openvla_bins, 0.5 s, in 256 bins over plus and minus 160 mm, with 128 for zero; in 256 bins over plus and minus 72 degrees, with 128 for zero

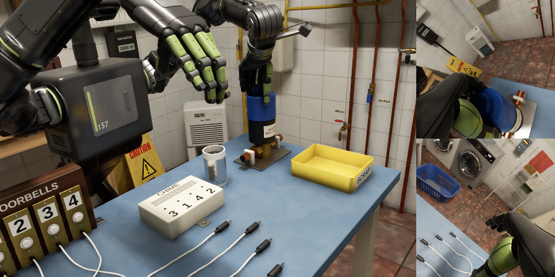R -28 -73 472, 9 92 38, 80 16 -58, 96, tips 15 -12 123, 21 106 124, 4 106 125, -13 107 122, -28 104 102. L 147 -117 895, 10 92 38, 11 37 -92, 74, tips 15 -3 125, 21 -92 126, 4 -93 125, -13 -89 122, -28 -90 108. Base. Camera 430, -9 -92 -38

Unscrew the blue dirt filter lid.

128 128 128 128 128 128 255 128 128 128 128 128 128 128 128 128 128 128 128 128 128 128 128 128 128 128 128 127 255 128 142 126 128 119 127 128 119 128 128 117 128 128 117 123 128 128 128
